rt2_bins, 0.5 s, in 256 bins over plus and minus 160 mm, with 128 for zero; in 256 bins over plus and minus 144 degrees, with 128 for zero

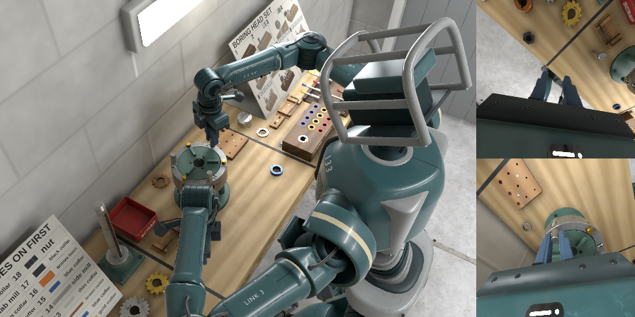R 506 -59 182, 0 0 -100, -93 36 0, 14. L 313 270 199, 0 0 -100, 52 -85 0, 30. Base. Camera -70 725 1219, 35 -55 -76, -85 -53 0

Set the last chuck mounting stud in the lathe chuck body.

0 128 128 128 128 128 74 254 128 128 128 128 128 128 186 128 128 128
